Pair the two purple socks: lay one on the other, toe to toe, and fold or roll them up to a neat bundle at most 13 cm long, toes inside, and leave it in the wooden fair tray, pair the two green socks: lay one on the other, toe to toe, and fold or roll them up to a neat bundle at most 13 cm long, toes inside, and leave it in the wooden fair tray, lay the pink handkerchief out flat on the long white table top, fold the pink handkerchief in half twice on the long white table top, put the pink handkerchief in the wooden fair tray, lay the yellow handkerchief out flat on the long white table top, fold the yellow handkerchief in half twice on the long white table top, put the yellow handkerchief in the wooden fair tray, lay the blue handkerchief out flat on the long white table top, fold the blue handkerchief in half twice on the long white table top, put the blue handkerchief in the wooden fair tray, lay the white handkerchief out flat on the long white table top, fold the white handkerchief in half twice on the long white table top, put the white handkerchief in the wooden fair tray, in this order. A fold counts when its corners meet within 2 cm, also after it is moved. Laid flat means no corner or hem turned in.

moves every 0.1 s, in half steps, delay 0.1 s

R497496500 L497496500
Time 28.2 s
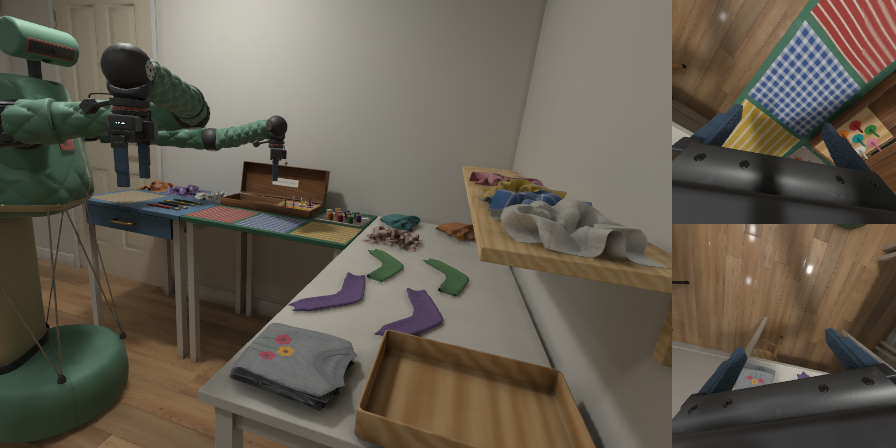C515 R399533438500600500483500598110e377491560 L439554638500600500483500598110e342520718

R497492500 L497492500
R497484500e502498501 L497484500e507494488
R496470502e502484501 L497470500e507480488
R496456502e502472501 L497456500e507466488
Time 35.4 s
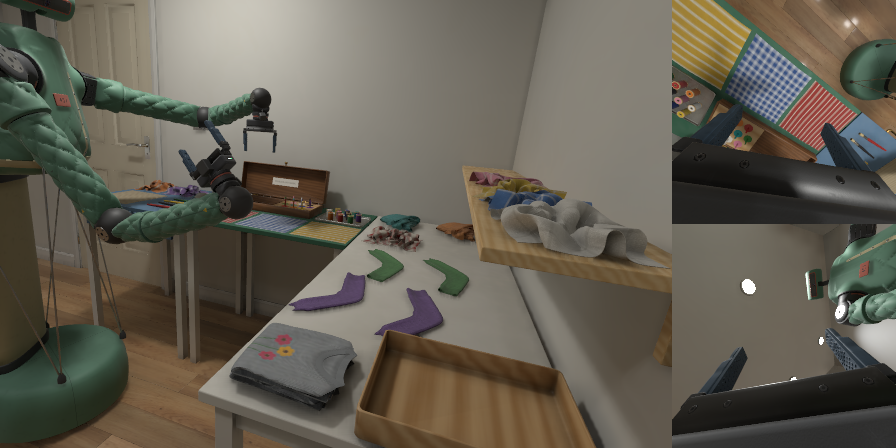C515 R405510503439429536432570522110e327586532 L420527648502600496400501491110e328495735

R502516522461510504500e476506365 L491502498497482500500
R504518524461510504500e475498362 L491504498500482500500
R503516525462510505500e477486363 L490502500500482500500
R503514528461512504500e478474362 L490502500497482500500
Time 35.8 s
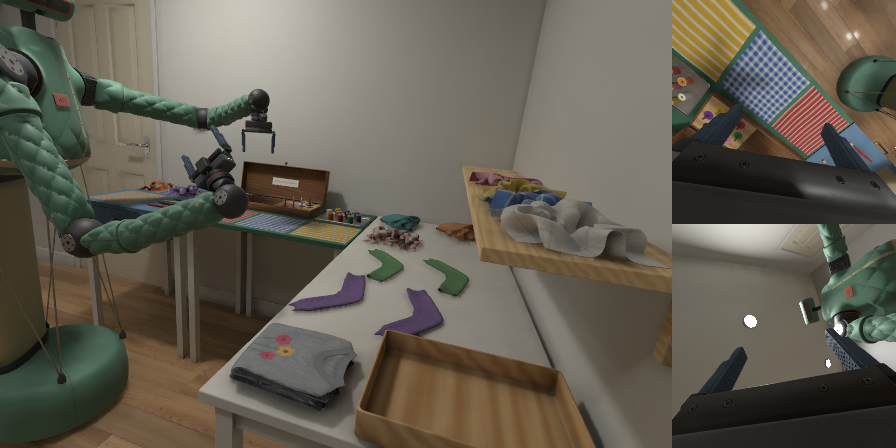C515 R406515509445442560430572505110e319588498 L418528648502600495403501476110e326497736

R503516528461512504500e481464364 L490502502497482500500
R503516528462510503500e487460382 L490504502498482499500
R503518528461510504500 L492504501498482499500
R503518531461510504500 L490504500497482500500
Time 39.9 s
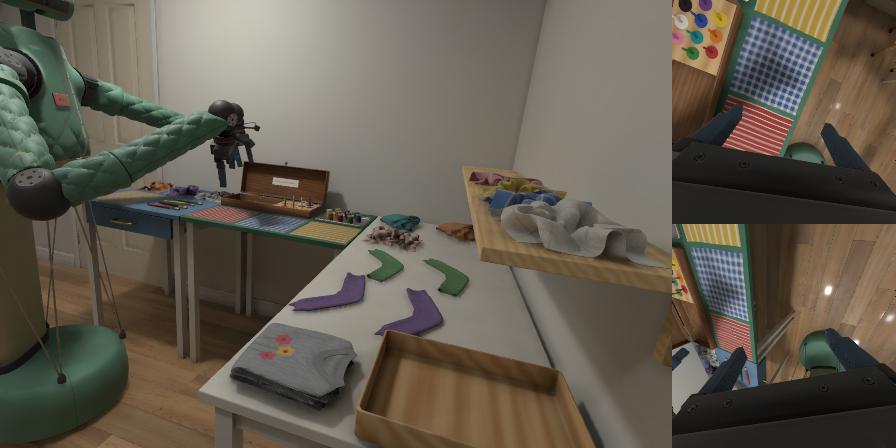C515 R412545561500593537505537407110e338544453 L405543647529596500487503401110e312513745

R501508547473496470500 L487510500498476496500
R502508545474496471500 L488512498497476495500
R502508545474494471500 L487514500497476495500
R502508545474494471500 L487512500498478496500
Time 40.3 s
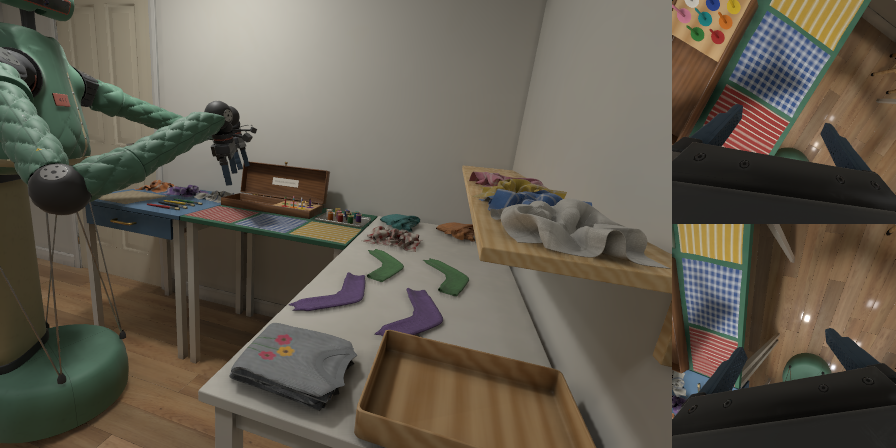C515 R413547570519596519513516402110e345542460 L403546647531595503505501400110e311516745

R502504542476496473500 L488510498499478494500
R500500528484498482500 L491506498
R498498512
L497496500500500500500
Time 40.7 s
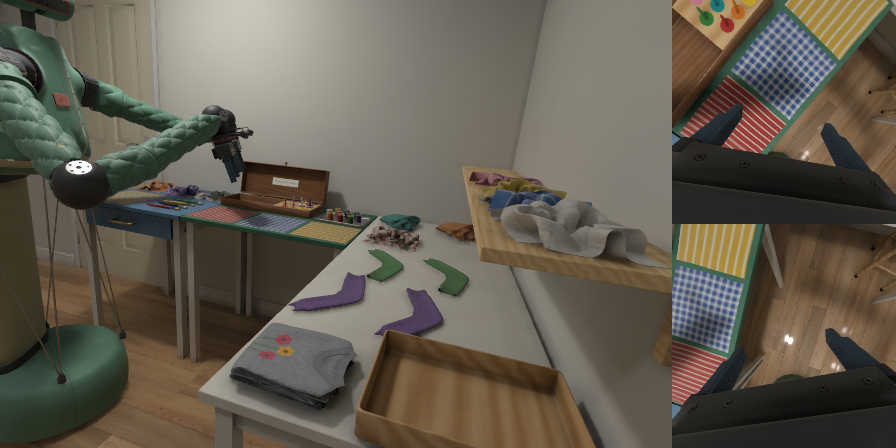C515 R413548578533594505517499401110e350540466 L401549647533594506517500401110e311518744

hold
hold
L498498499
R498498499 L500498497
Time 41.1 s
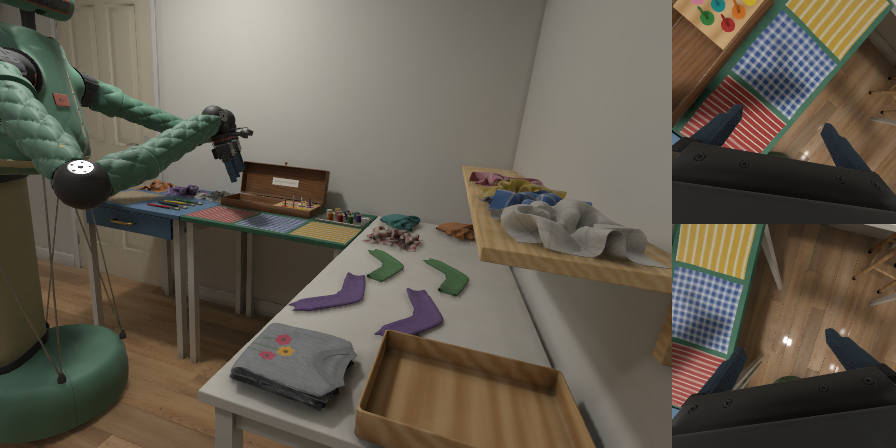C515 R413548578533594505517500402110e350540466 L401548647533594506517500401110e311518744

R500500497 L498500496
hold
hold
L498496499
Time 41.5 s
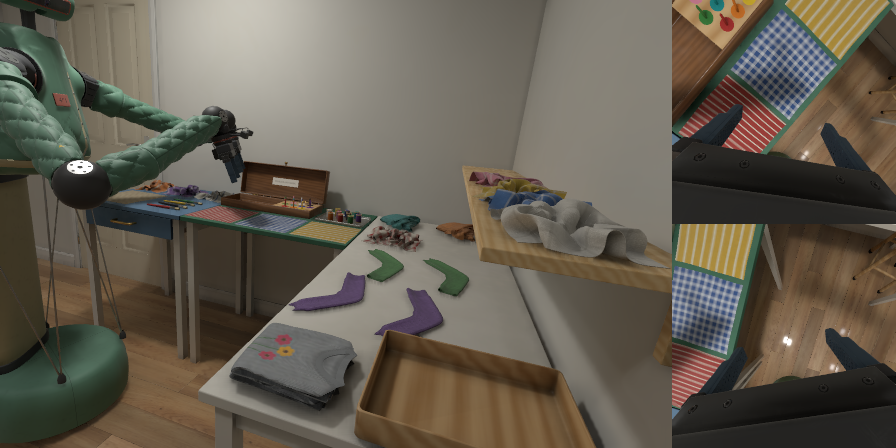C515 R414549577533594506517500402110e350540465 L402549646533594506517500401110e311518744

hold
B501500499
B503499496
B507499491
B511498485
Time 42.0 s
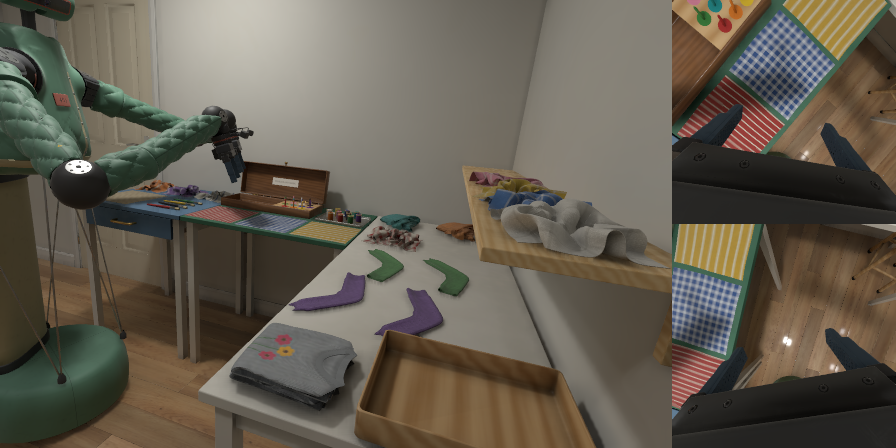C515 R415549575533594505516500401110e350540464 L403549644534594506516500401110e315518743

B515497480
B518496476
B522495472
B525495468
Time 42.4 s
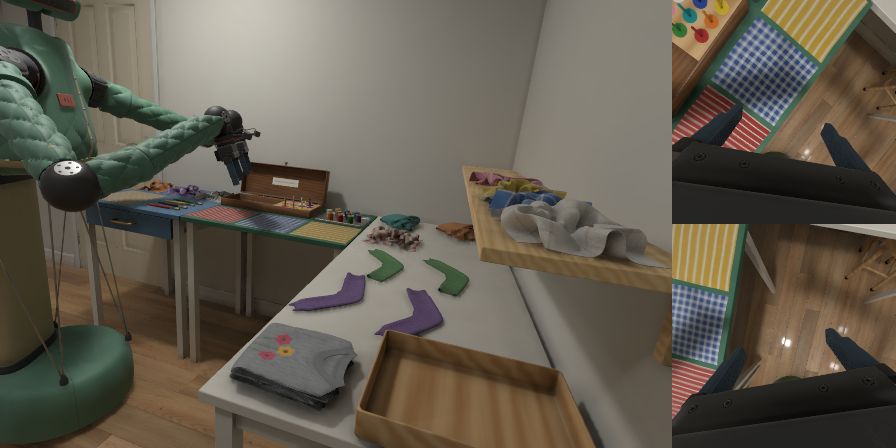C515 R420549564533594503510500401110e349541458 L413549633534594504510500401110e327518738

B527494464
B528494462
B530493460
B532493458
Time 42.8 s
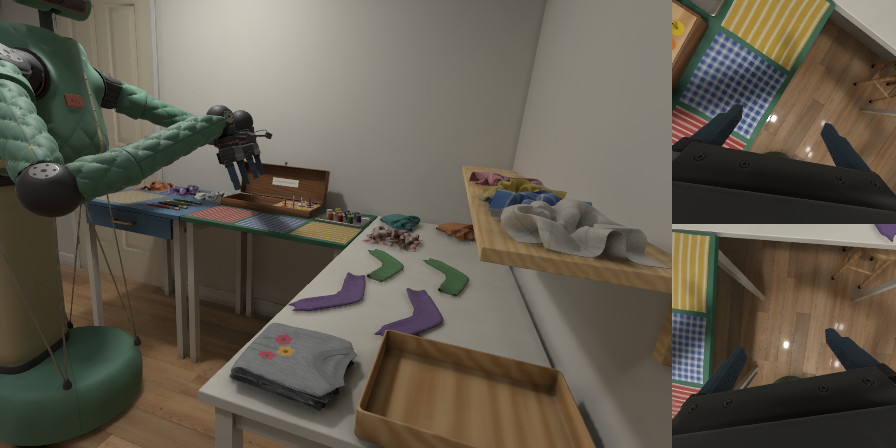C515 R430549539534594499498500400110e346540441 L431549609534594500498500400110e361518722

B532493458
B532493458
B533493457
B531493460
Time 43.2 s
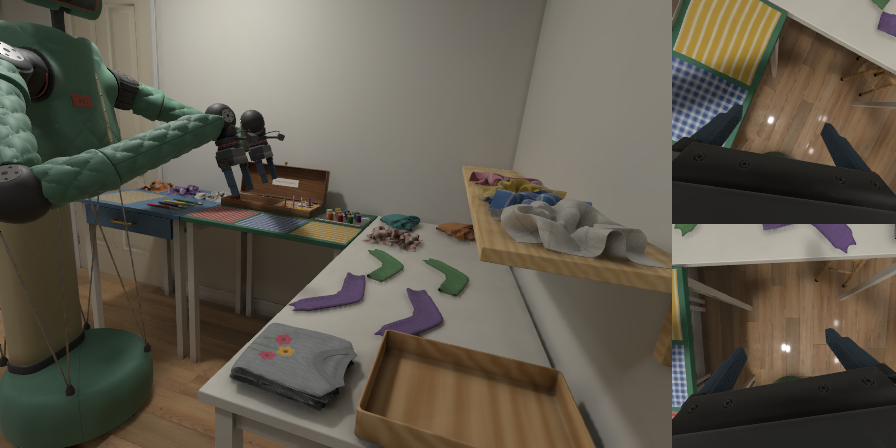C515 R437549513533594495486500401110e341540426 L446549582534594496486500401110e390518703

B530493461
B527494463
B526494466
B523495470
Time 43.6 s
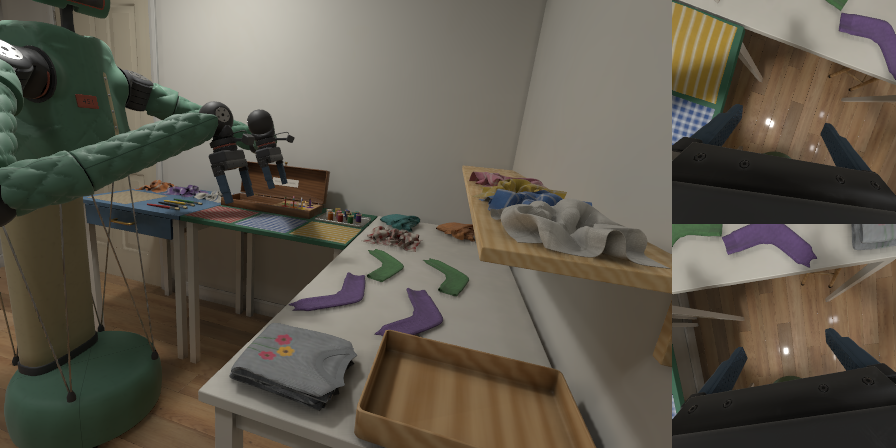C515 R439549488533594491475500403110e335540412 L457549556533594492475500403110e414518682

B520496474
B516497478
B513497483
L497496503 B509498488
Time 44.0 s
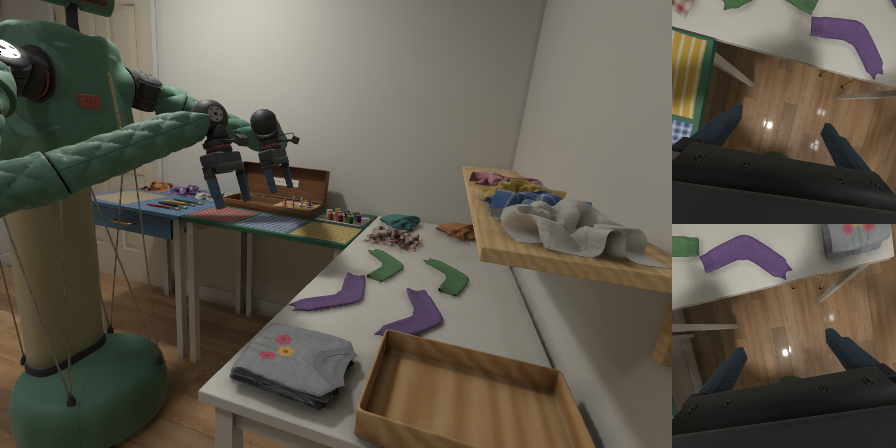C515 R440549474532594489469500405110e331540405 L462549540532594490469501405110e427518669

B505499493
hold
B502500500
B505499500
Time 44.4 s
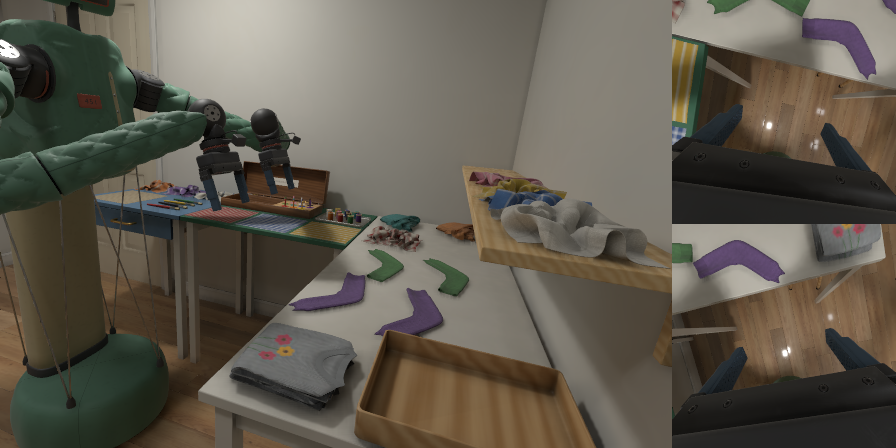C515 R440549471532594489468500405110e330540404 L462548538532594489468500405110e430518667

B508498500
B510498501
B513498501
B516498500
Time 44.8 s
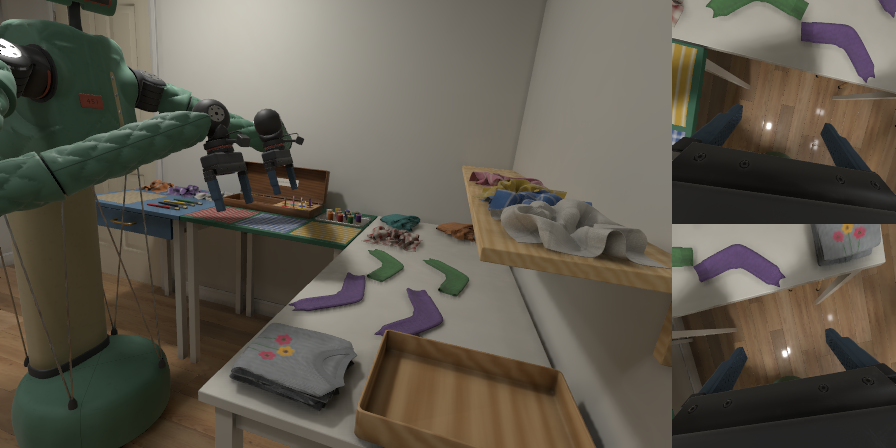C515 R444549469532594489468500405110e335541402 L466549535532594489468500405110e434518665

B518497500
B521496500
B523496500
B524496500
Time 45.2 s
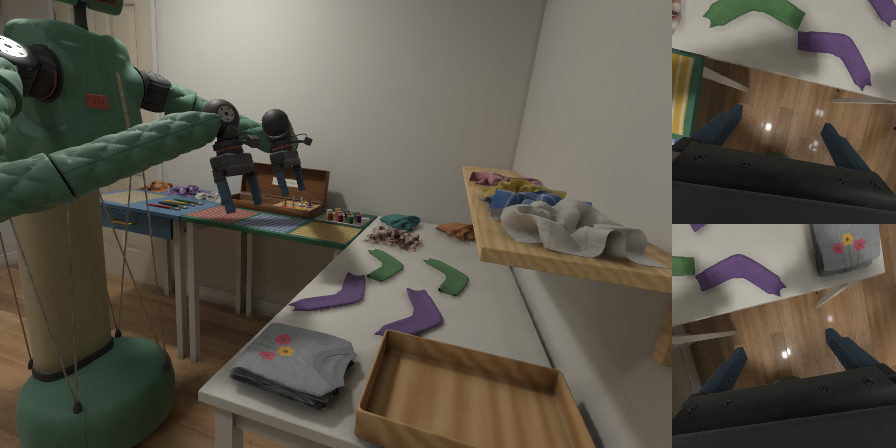C515 R452549465532594489468500405110e342540397 L474549531532594489468500405110e441518661

B526495500
B528495500
R497496500 B530495500
B531495500
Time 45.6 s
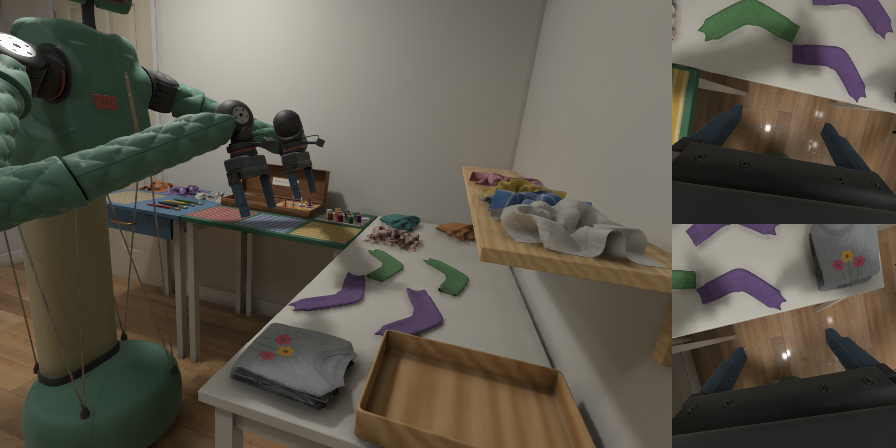C515 R462549460532594489468500405110e352540392 L484549526532594489468500405110e451518655

B532494500
B533494499
B534494499
B534494500
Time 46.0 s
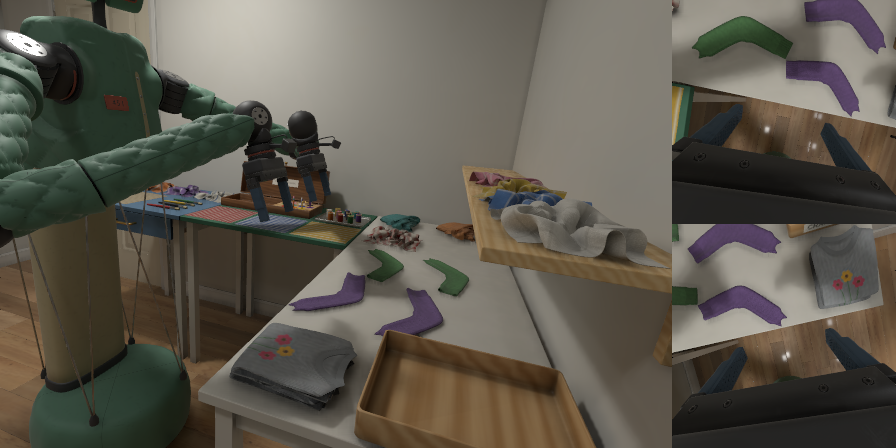C515 R474549453532594489468500405110e364540385 L496549519532594489468500405110e464518648

B534494500
B533495500
B533495500
B532494500
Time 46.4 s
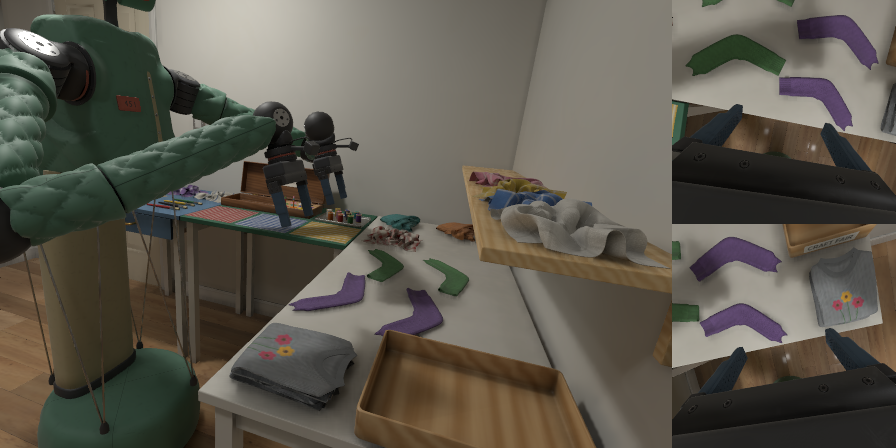C515 R487549446532594489468500405110e377540378 L509549512532594489468500405110e476518642

B532494500
B531494500
B529495500
B528495500
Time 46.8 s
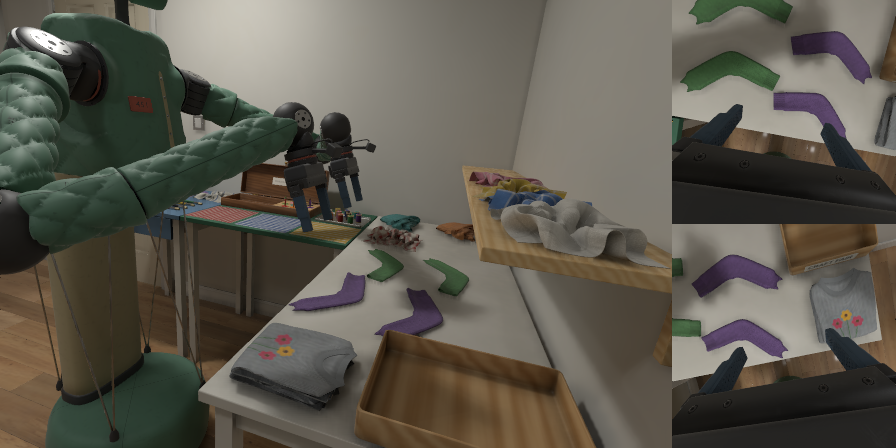C515 R498549440532594489468500405110e388540372 L520549506532594489468500405110e488518635

B527496500
B524496500
B521496500
B519496500
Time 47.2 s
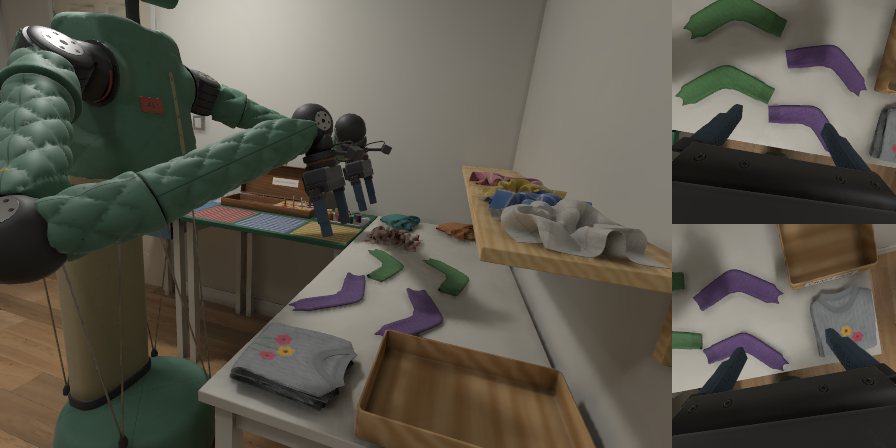C515 R507549435532594489468500405110e397540367 L530549501532594489468500405110e497518630

B517497500
B515498500
B513498500
B509498500
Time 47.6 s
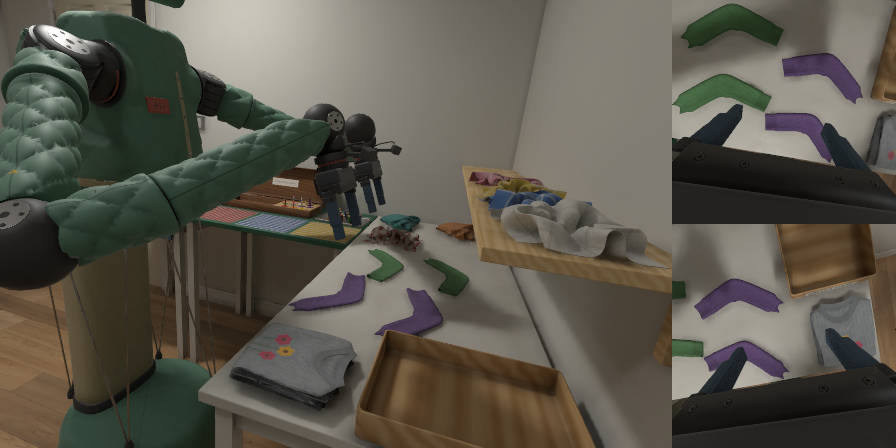C515 R513549432532594489468500405110e403540364 L535549498532594489468500405110e503518627

B506499500
B504500500
hold
hold
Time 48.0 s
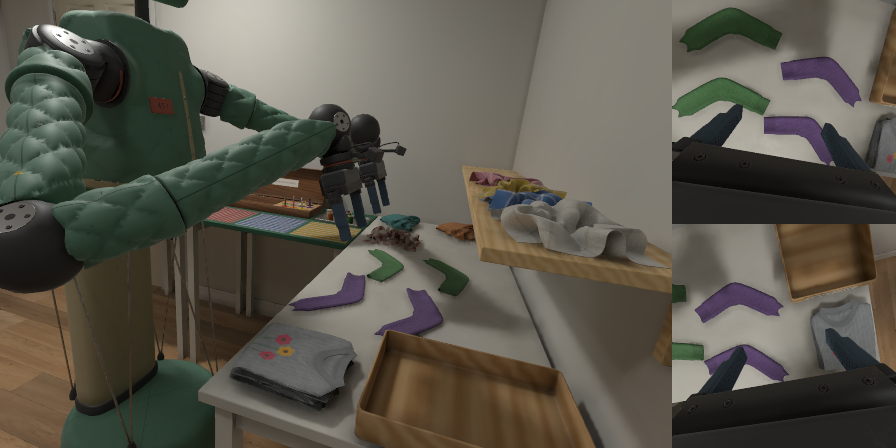C515 R514549431532594489468500405110e405540363 L537549497532594489468500405110e504518626

hold
hold
R512524507502504501487 L512524492500498503487
R524548514502510504475 L524548483500496503475
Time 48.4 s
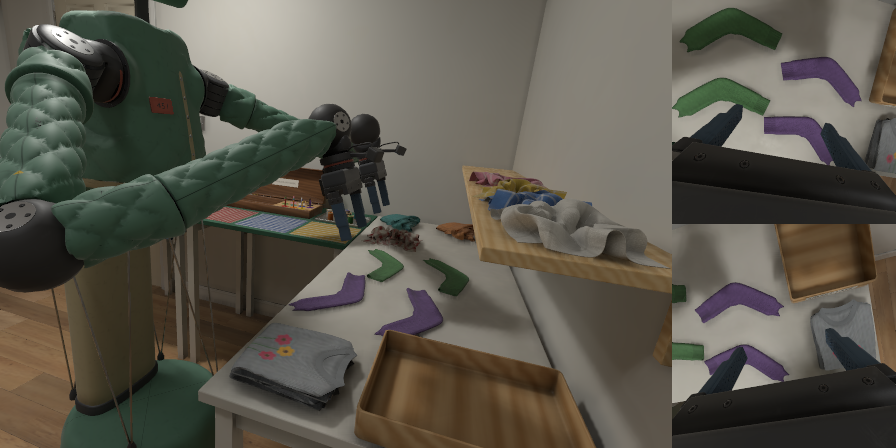C515 R515549431532594489468500405110e405540363 L537549497532594489468500405110e504518626

R532560518502512504500 L532562480502494504500
R533556516500512503462 L533556478502494504481
R533554516500512503500 L533554478500496503500
R534552515503512503460 L533552478500496503488
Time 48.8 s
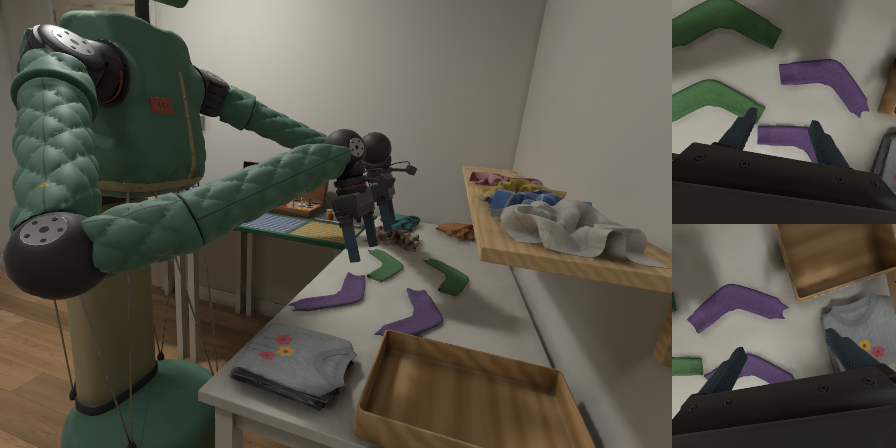C515 R522562434528595487460500408110e409545369 L544562492529595492472500404072e505523621

R536550513503512503460 L535552479502496504500
R537550512502512504474 L536548478502494504492
R538548513502512504500 L539548477499494504500
R540548511502514504492 L542548477499494504492
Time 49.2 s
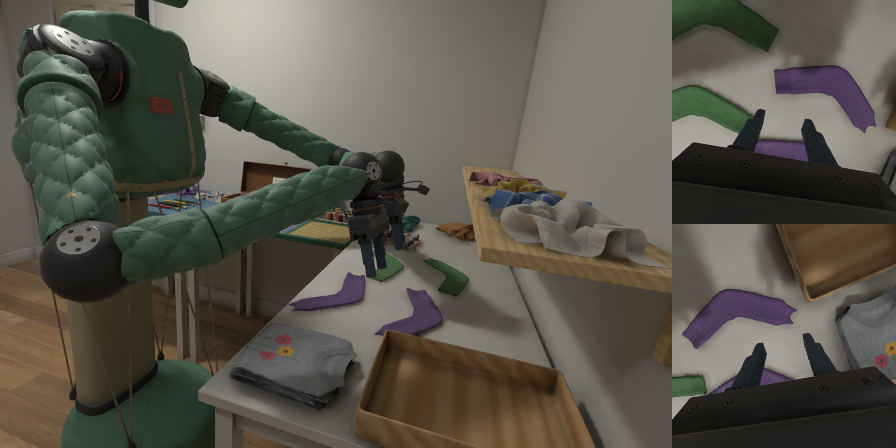C515 R530573437523596487452500412052e414550376 L552573487526596494475501403052e505527614

R541544510503516503500 L542544477501494506500
R543544507505516504492 L543544475501494506492
R546542506503516505500 L543542475501494506500
R545538505502514504500 L542538477502494504500
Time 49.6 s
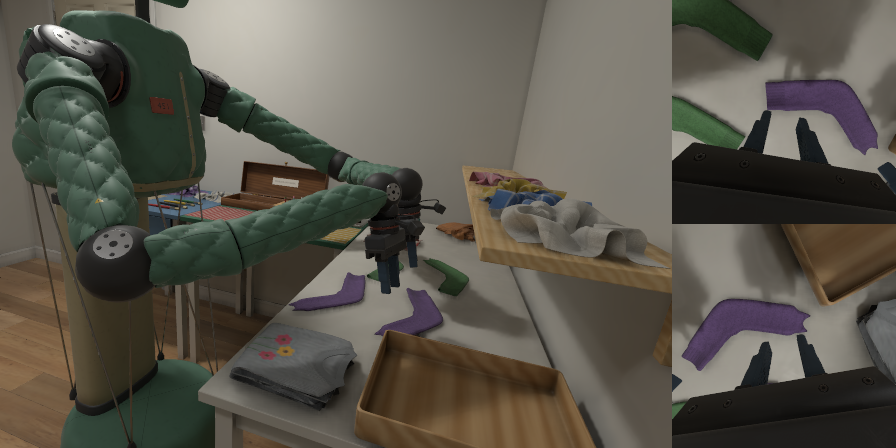C515 R541585439518598487441500419036e422553386 L563585482521598495480500402036e505531603

R527522504502510501500 L527522486
hold
hold
L496494502
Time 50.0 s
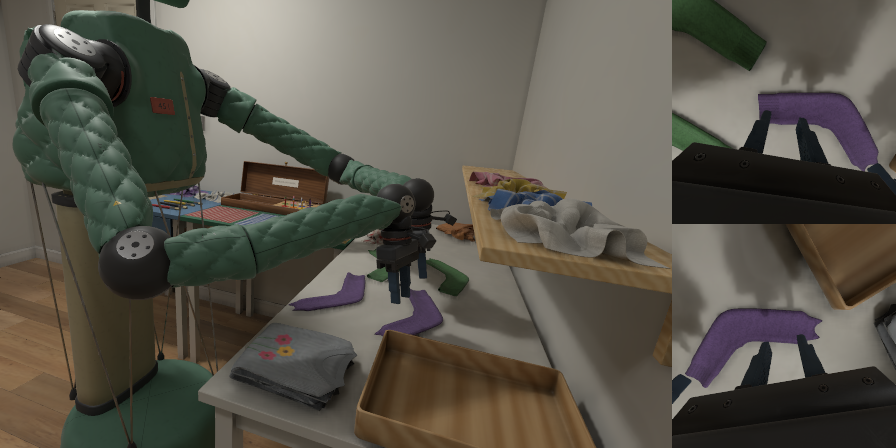C515 R544588439516598487437500422036e424554389 L567588480521598496481500402036e506532599

hold
hold
R501498498 L500500500
R501498498 L500498500
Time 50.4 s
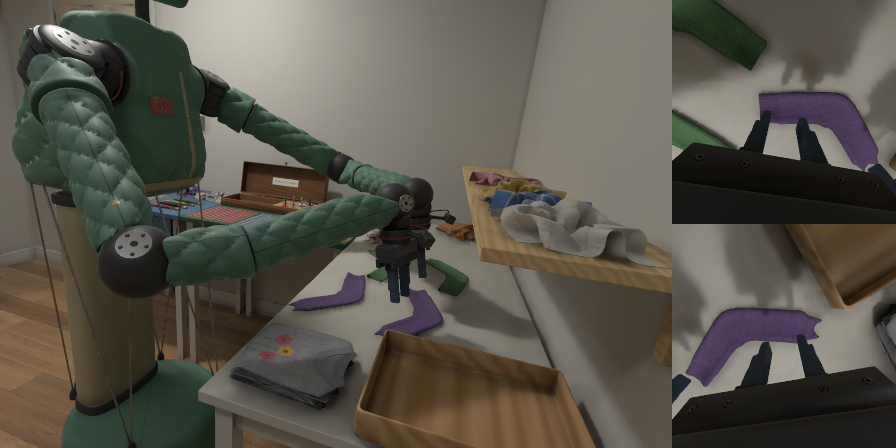C515 R545588439516598487437500422036e424554389 L567588480521598496481500402036e506532599

hold
hold
hold
hold
R496518492505506507500 L502518501501494508500
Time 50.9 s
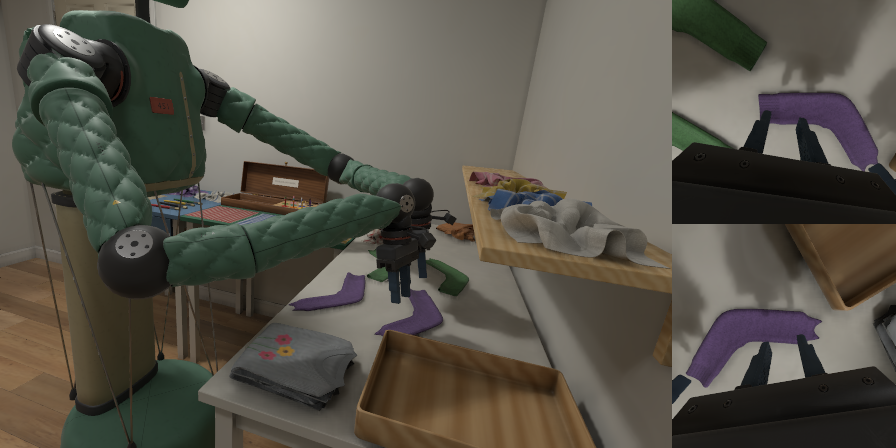C515 R545588439517598487437500422036e424554389 L567588480521598496481500402036e506532599

R494540485510512510500 L502540501502488514500
R494548485511516512500 L500548500502484517500
R495542491511516512500 L498538499503486515500
R495532496507510508500 L499528502501490511500
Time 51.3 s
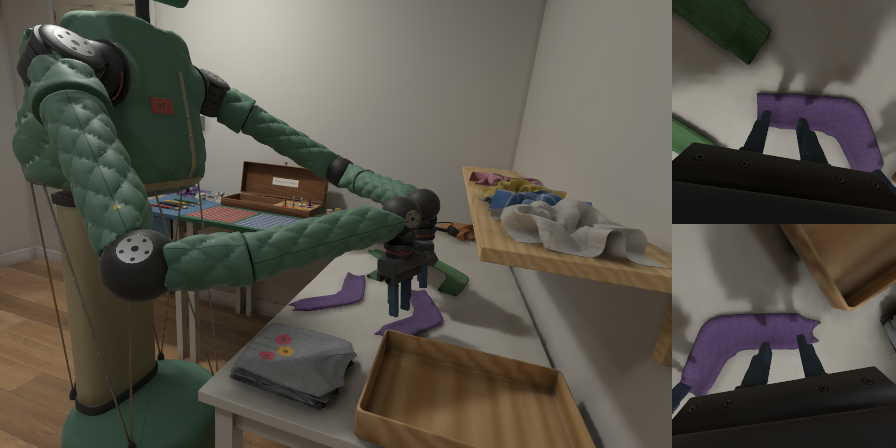C515 R544596436509599492431500428036e424556390 L567596480511599499490500401036e505535595

R497526497503504505500 L497526503
R497520500 L496522502499500502500
R497518500502500501500e508510519 L496518499
L497510500502500501500
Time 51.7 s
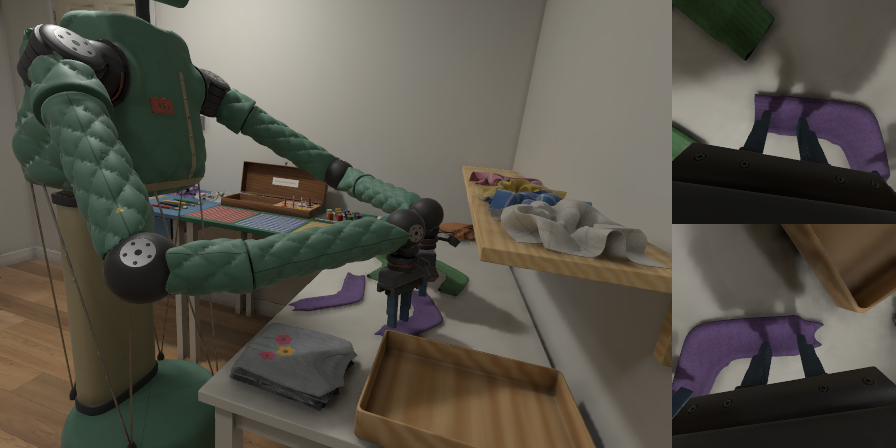C515 R544603436505600495429500430036e423559393 L567603480507600499492500400036e504538593

R499502502
L500496500500500500500
hold
hold
hold
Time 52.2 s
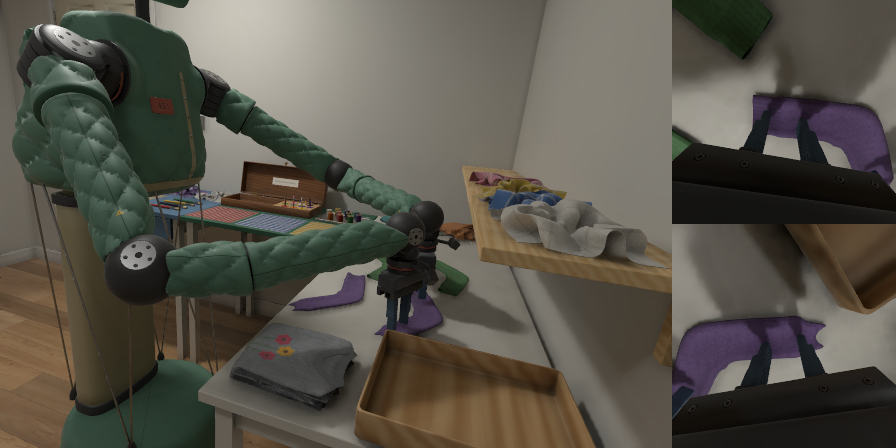C515 R544603436505600495429500430036e423559393 L567603480507600499492500400036e504538592

R497496500 L497494500
L496494502
R496496502
hold
R497496500
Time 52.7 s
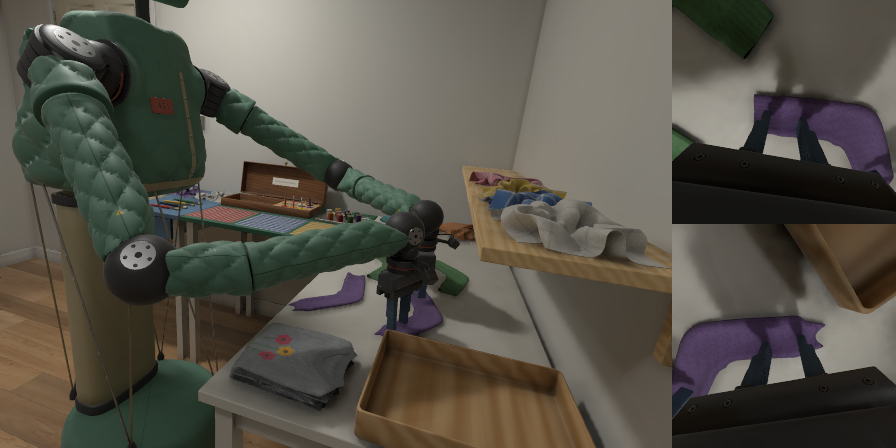C515 R544603436505600495429500430036e423559393 L567603480507600499492500400036e504538593

hold
R498498499
R499500502 L497500500
R499504502 L497504500
R499504502 L500504500
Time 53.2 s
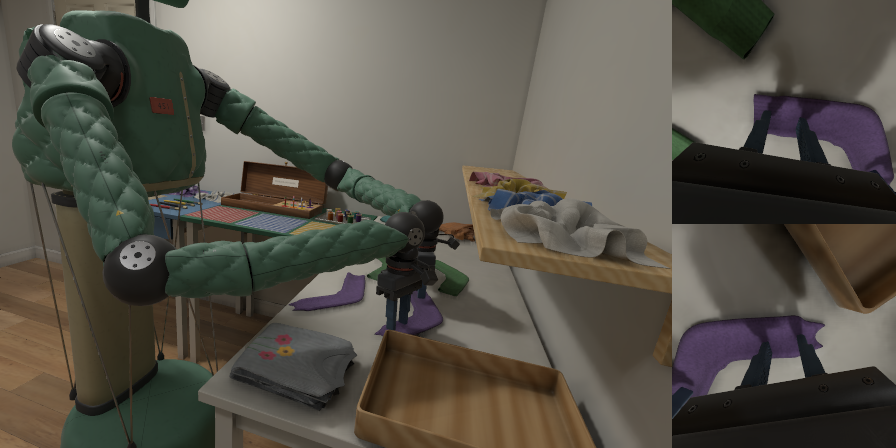C515 R544603436505600495429500430036e423559393 L567603480507600499492500400036e504538593

R498504499 L500502500
R498502499 L500502500
R497502500 L497504500
R497504500 L497504500
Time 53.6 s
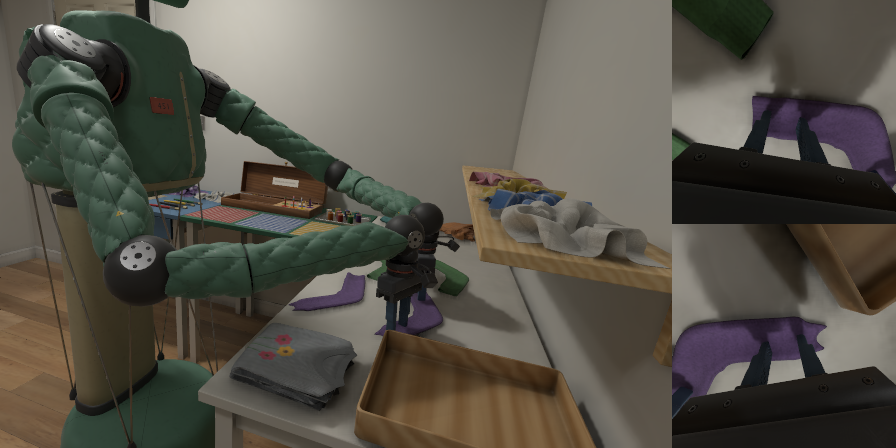C515 R544605436505600495429500430036e423560394 L567605480507600500492500400036e503538592

L499502502
hold
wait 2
L497498500
R500500500 L497500500
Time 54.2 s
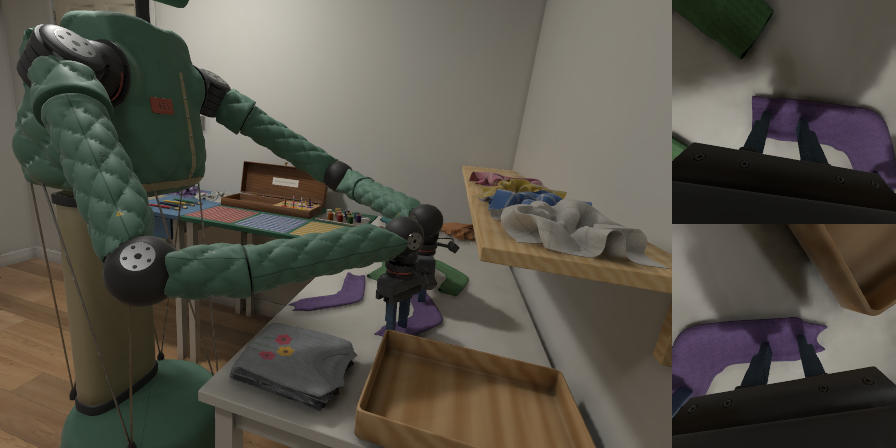C515 R544606436505600495429500430036e423560394 L567606480507600499492500400036e503539592

R500502500 L497502500
R499504502 L500504500
R497504500
L497504500
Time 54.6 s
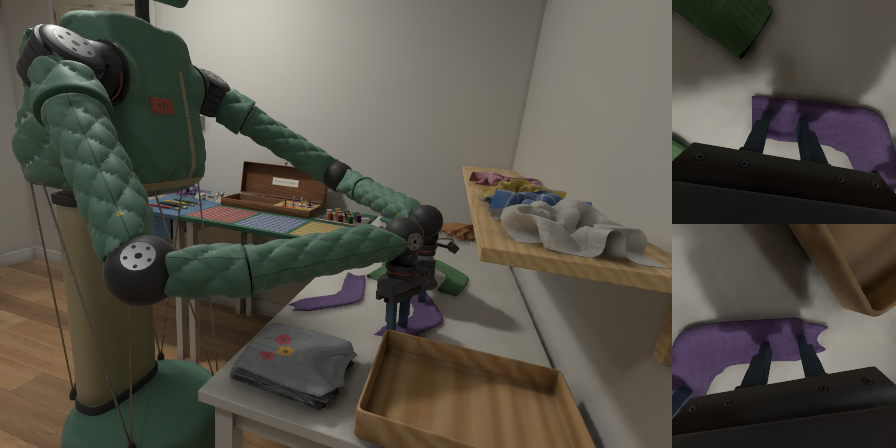C515 R544606436505600495429500430036e423560394 L567606480507600499492500400036e503539592

hold
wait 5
R499504502500500500493 L498504499500500500493
R502504504 L498502496
R503504505500500500494 L498502493500500500490
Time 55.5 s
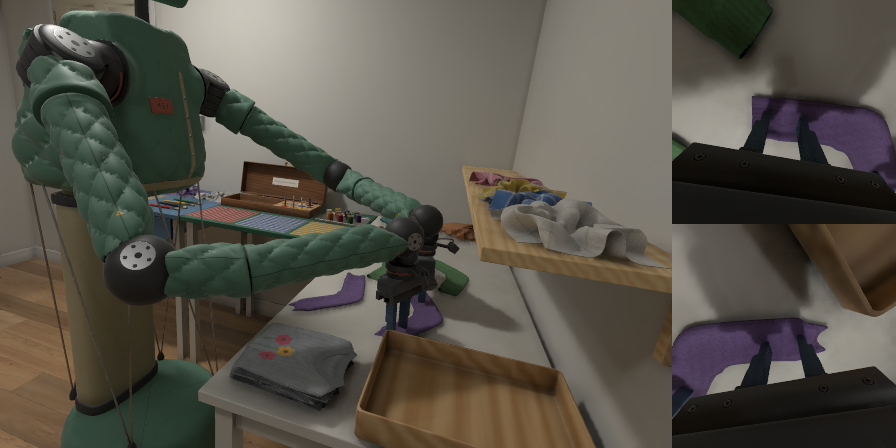C515 R544606436505600495429500430030e423560394 L567606480507600500492500400036e503539591

R503502505 L498502493
R502502507500500500495 L498504493500500500493
R502502507 L497502495
R502502507498500499495 L497502495500500500495
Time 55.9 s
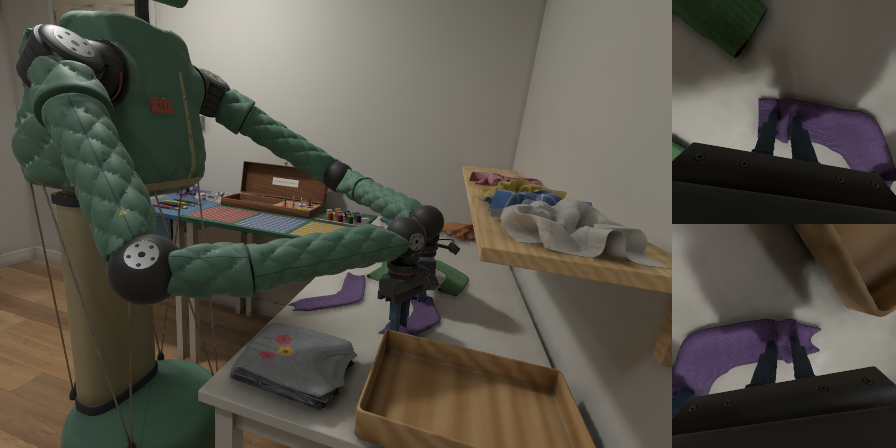C515 R545606437504600495429500430020e424560395 L567606479506600500492500400019e503539590

R502504507 L497502495
R501502506501500498495 L497502495498500499496
L497504495
R500504503500500500497 L497504497500500500497
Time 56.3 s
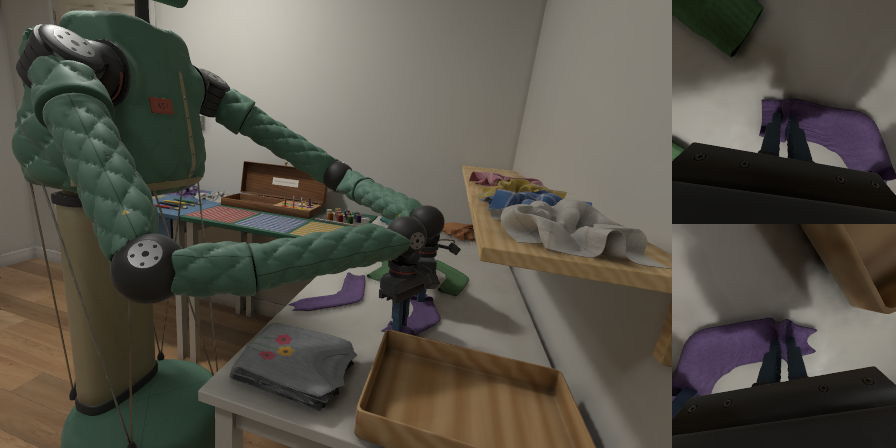C515 R546606438505600495429500430010e425560395 L567606478507600499492500400011e503539589

L497502497
R500504503500500500503 L497502497
hold
R499502502500500500495 L498504499500500500495
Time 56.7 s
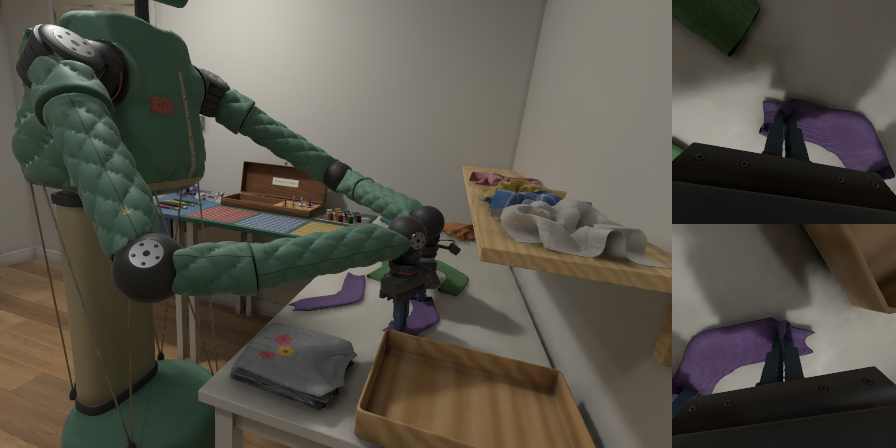C515 R546606438505600495429500430005e425559396 L567606477506600500492500400005e504539589

hold
R499504502 L497504500
hold
L497502500
